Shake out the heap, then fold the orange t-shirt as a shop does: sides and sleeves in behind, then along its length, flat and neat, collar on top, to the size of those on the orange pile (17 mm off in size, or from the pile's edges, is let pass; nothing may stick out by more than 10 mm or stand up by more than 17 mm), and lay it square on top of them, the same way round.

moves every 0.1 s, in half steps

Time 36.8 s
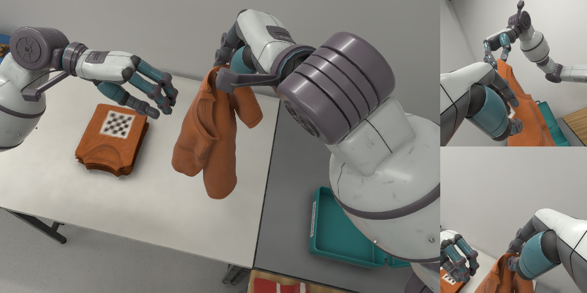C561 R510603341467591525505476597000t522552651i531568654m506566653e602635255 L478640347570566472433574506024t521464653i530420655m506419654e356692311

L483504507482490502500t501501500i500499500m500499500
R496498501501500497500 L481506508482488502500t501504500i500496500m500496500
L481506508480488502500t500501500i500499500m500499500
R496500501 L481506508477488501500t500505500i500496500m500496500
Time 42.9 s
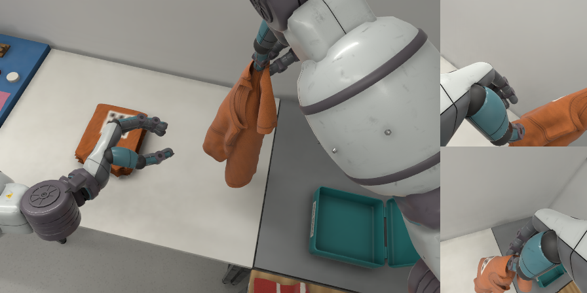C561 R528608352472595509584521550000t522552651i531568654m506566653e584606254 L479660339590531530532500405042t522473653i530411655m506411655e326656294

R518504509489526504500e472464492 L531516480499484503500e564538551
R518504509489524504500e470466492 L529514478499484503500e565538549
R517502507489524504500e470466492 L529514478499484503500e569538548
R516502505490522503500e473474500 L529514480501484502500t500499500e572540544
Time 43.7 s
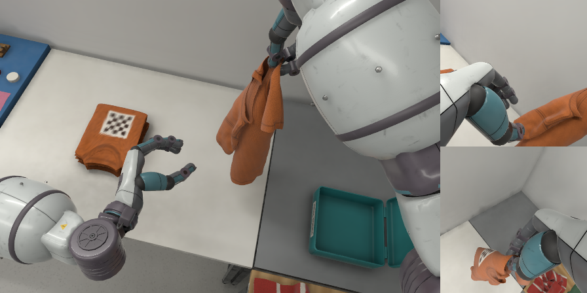C561 R535610355468595504594531516000t522552651i531568654m506566653e574596254 L490665331581534548551500414041t522473653i530411655m506411654e354671311

R510502505492516502500e481488508 L521510487501490502500e557520520
R507502502492514500500e479482500 L517508488501490502500e552512517
R509502501494512500500e480484498 L513506490500492500500e542502512
Re487490498 L508504493500494500500
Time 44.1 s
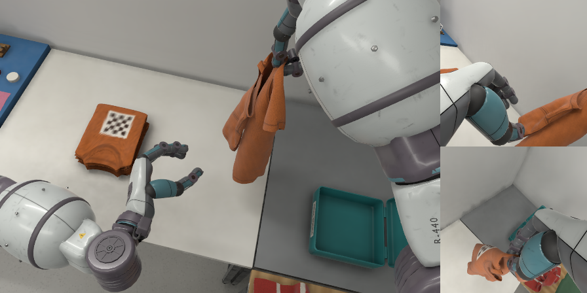C561 R536611356468595502595532505000t522552651i531568654m506566653e570593255 L493666329577534554557500418041t522473653i530411655m506411654e364674315

R503500501500502500500 L505502496
R500498500500502500500
R500498500
hold
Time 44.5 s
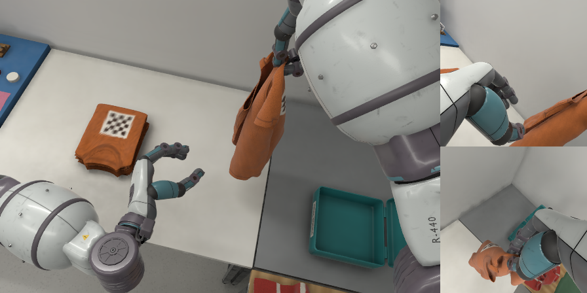C561 R537611356468595502595532504000t522552651i531568654m506566653e569593255 L494666329577534554558500418041t522473653i530411655m506411654e366673316

hold
hold
hold
hold
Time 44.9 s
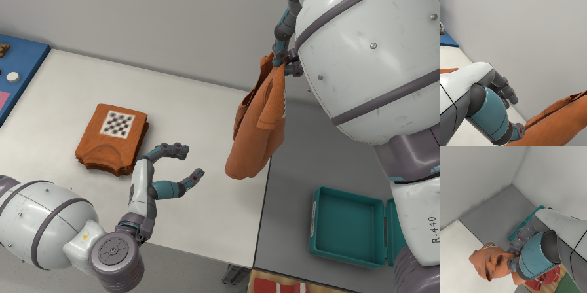C561 R537611356468595502595532504000t522552651i531568654m506566653e569593255 L494666329577534554557500418041t522473653i530411655m506411654e366673316

hold
hold
hold
hold
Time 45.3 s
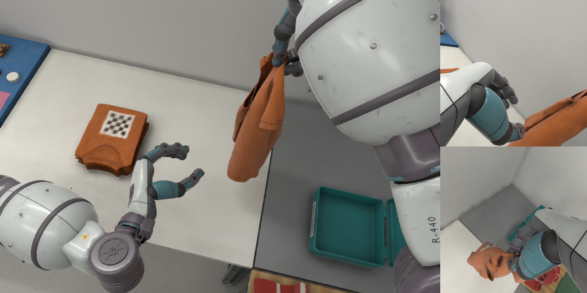C561 R537611356468595502595532504000t522552651i531568654m506566653e569593255 L494666329577534554557500418041t522473653i530411655m506411654e366673316

hold
hold
hold
hold
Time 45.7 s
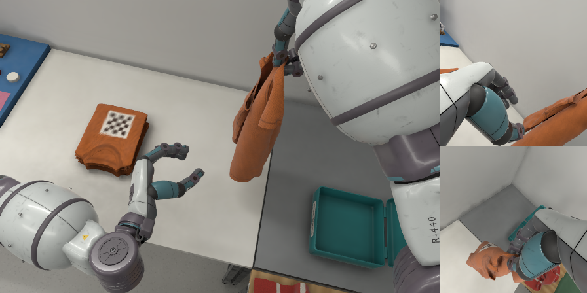C561 R537611356468595502595532504000t522552651i531568654m506566653e569593255 L494666329577534554557500418041t522473653i530411655m506411654e366673316

hold
hold
hold
hold
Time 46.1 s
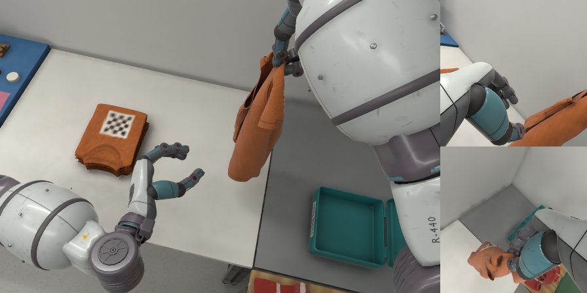C561 R537611356468595502595532504000t522552651i531568654m506566653e569593255 L494666329577534554557500418041t522473653i530411655m506411654e366673316

hold
hold
hold
hold
R498502492 L482502502497504503500
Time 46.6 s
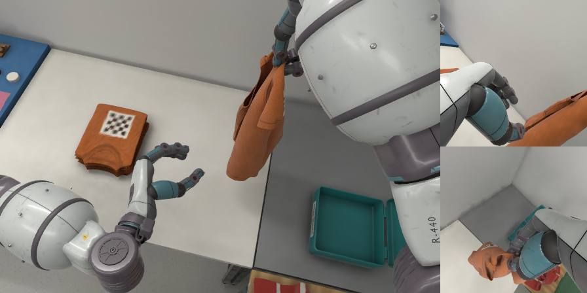C561 R537611356468595502595532504000t522552651i531568654m506566653e569593255 L494666329577534554557500418041t522473653i530411655m506411654e366673316

R497502482 L463502501496510508500
R493502477503502501500 L446502500496512508500e418500471
R491502471 L439502500494514508500e409500463
R492504469503502501500 L434502502495516510500e400502454
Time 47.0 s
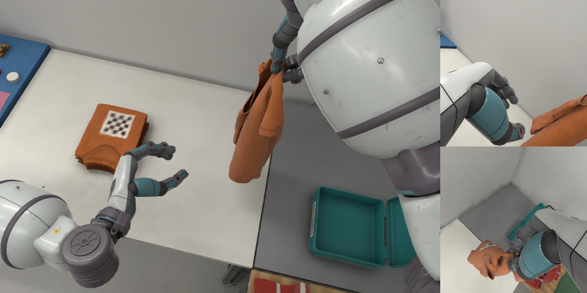C561 R535611351467594504594533504000t522552651i531568654m506566653e572593252 L484667329579540546551500414041t522473653i530411655m506411654e350674310

R494506468502504499500 L430504503493516513500e394504447
R494508468502504499500 L425502502493518513500e392504437
R491508465502502499500e511492467 L425504502493518513500e393500431
R489508459502502499500e507484456 L425504502493518513500e399498425
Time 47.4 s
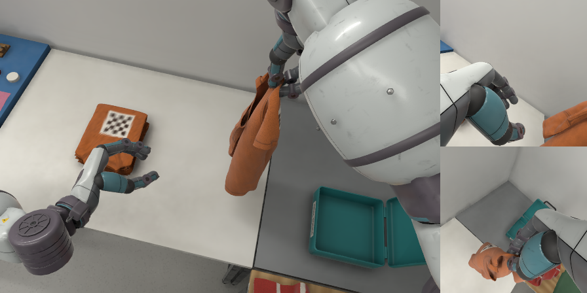C561 R534613345468594507595532502000t522552651i531568654m506566653e576593245 L470668329580548536541500409041t522473653i530411655m506411654e327675297

R490508453502502499500e512488457 L427502502494518514500e407498424
R488510447502504499500e521500460 L432504504494518514500e421498428
R488514441502504499500e522502457 L439506506494516514500e433498433
R487516437504504499500e513490441 L448506508496516514500e447496443
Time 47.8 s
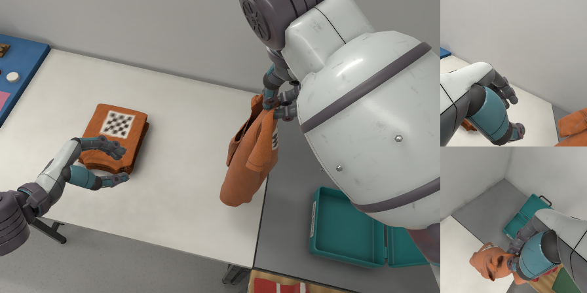C561 R531616333468594510595532501000t522552651i531568654m506566653e580592236 L453670329578559522527499404041t522473653i530411655m506411654e310674282

R485518431503504497500e510488436 L456506507498514515500e460494454
R482518428503504497500 L463506507500512515500
R483520432503504497500 L468508510501512516500
R487522439501504497500 L473512513501512516500
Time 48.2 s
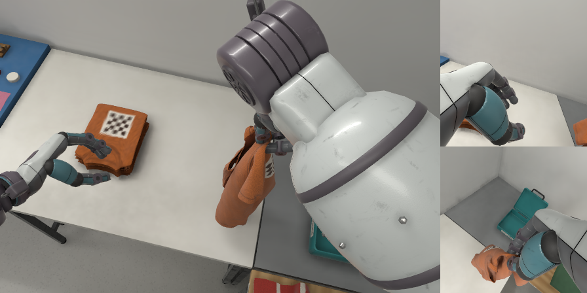C561 R528620318471595515596529499000t522552651i531568654m506566653e584591223 L444672330572568514517502401041t522473653i530411655m506411654e303673274

R489524443501504497500e500488446 L474514512502512518500
R488524449503504495500e494486447 L474514512502514518500
R486522454503504495500 L476512510502514518500
R490526469501502497500 L476514512504514520500
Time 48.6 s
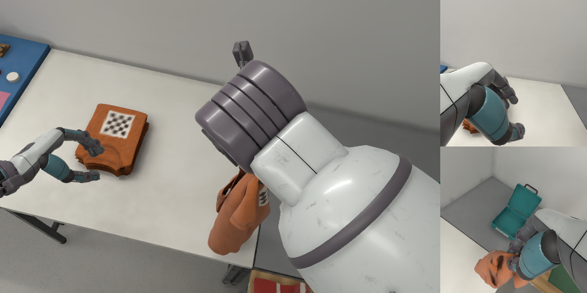C561 R525625307475595518596527497000t522552651i531568654m506566653e584590213 L439675332564577507506504400041t522473653i530411655m506411654e301673271

R497530484501502497500 L479518513505514522500
R497532499501502497500 L481520514505514522500
R493532511501500497500 L481518512504514520500t500501500i500499500m500499500
R488536523501500496500 L480520510504514520500
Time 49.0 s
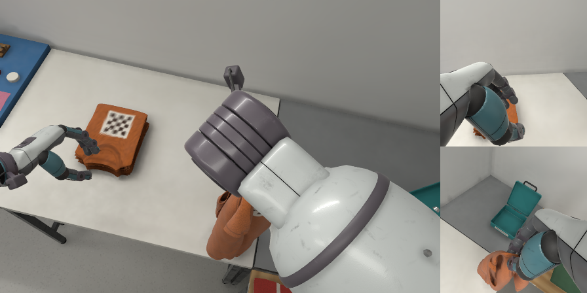C561 R524632305476595520597525496000t522552651i531568654m506566653e585591213 L435679335553585504496508400041t522473653i530411655m506411654e300672270

R485538532 L480520510505512522500e497492499
R480542542501502497500 L483520512507512521500e500490500
R479544546503502497500 L487520510506514519500
R476546551 L487520510504514520500
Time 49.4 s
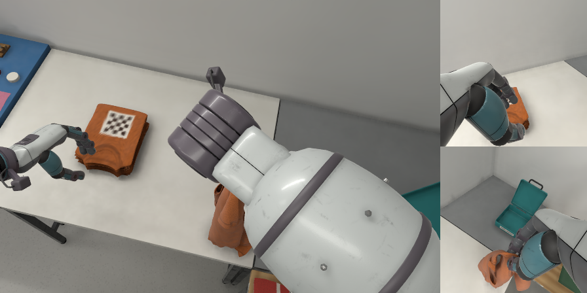C561 R520642314479596521597522495000t522552651i531568654m506566653e580588220 L429684337538592503483510402043t522473653i530410655m506410655e300671270

R475546554501500497500e475492554 L487518510504512520500
R475548556 L488518508505512517500
R477550553501500497500 L490518507505512515500t500501500i500499500m500499500
R477550553e490514568 L490516507505510515500
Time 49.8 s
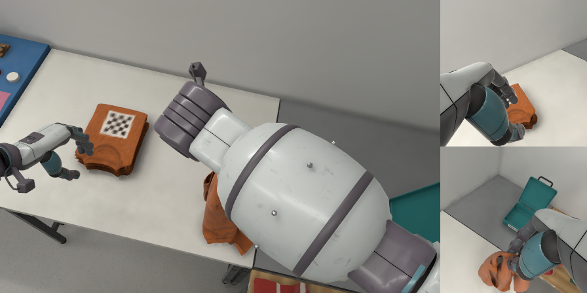C561 R515652326481596521598520495000t522552651i531568654m506566653e574586232 L426689339526597503472510404043t522474653i530410655m506410655e301671271

R475548556504498499500e498526574 L490516507505510515500
R477554560502498499500e487520571 L492516509502510514500
R473554563502498499500e489530579 L492514507502508512500
R472554563502498499500e488536581 L491510505504506511500
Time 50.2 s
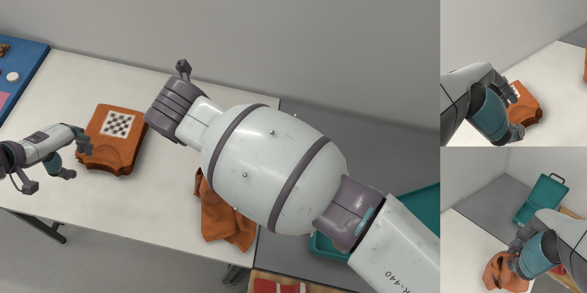C561 R509664339482596521598519497000t522552651i531568654m506566653e572591249 L424692341516599504465509407044t521474653i530410655m506409655e302670272

R474558565502496499500e490546583 L492508502503506510500
R475556567502496499500e487546579 L496504501
R478556565501496497500e491554578
R482554562501496497500e487546567
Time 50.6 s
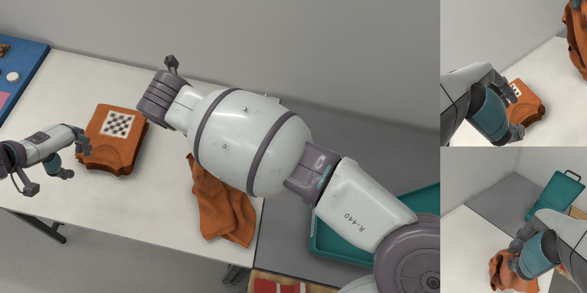C561 R504674352483596521598518499000t522552651i531568654m506566653e569601267 L422693341511599505462509408044t521474653i530410655m506409655e302670272

R485556559502494499500e489548560
R488552554501494497500e494552556
R493554552501494497500e491546551
R494554554503492497500e494552548
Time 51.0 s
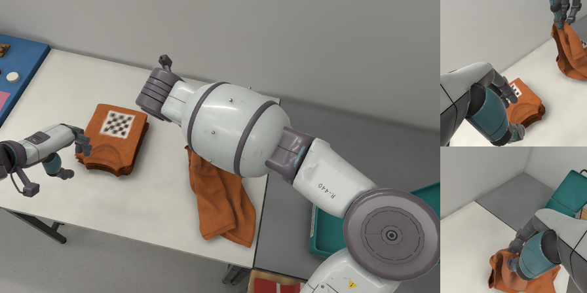C561 R501688366484597519599516503000t522552651i531568654m506566653e566611280 L422693341511599505462509408044t521474653i530410655m506409655e302670272

R493552552503490495500e493550544
R495554552503490495500e490548541
R495550550503488495500e495554539
R498550547503488495500e494550535
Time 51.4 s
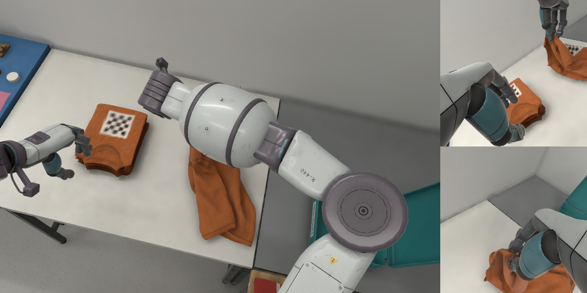C561 R500700377486597519599512511000t522552651i531568654m506566653e564623290 L422693341511599505462509408044t521474653i530410655m506409655e302670272

R499548544503488495500e492538528
R500546540503486495500e499548525
R504544539501484497500e507550521
R511542536501484497500e508536512
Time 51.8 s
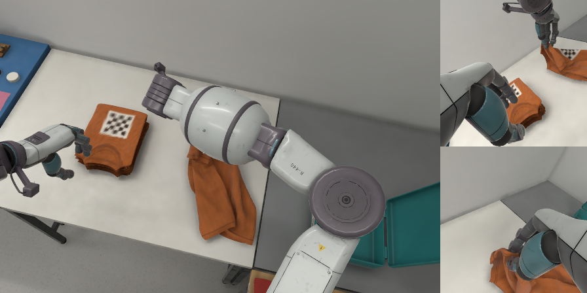C561 R500709385487598518598509520000t522552651i531568654m506566653e563633296 L422693341512599505462509408044t521474653i530410655m506409655e302670272

R516538533503484497500e508524506
R519538528503482497500
R523538526503480497500
R529538527503478497500
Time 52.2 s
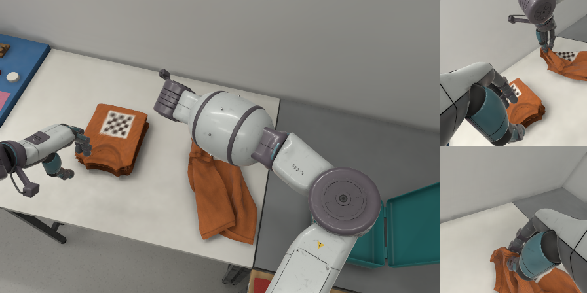C561 R504719393488598517594506534000t522552651i531568654m506566653e565638297 L422693341512599505462509408044t521474653i530410655m506409655e302670272

R533536525505478496500
R534534521505478496500
R533532519503478497500
R533528517503480497500
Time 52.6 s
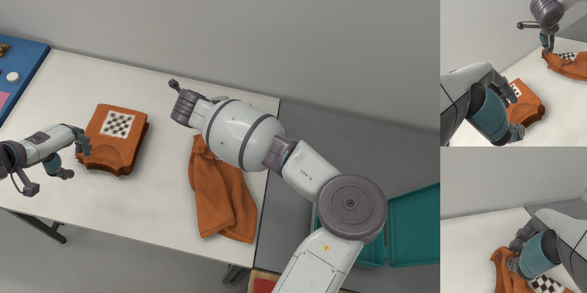C561 R511727398488598516587503549000t522552651i531568654m506566653e570642295 L422693341512599505462509408044t521474653i530410655m506409655e302670272

R528524516503482497500
R523522514503484497500
R518518511502488499500
R510510505502492499500
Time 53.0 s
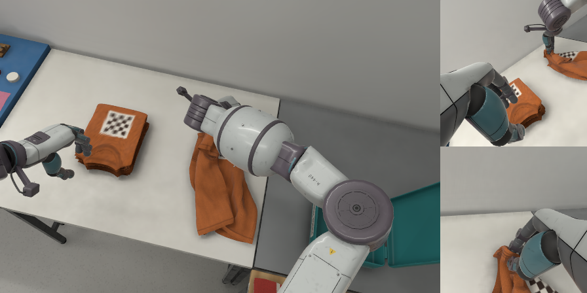C561 R516731401488598516581500559000t522552651i531568654m506566653e574645293 L422693341512599505462509408044t521474653i530410655m506409655e302670272

hold
hold
hold
hold
hold
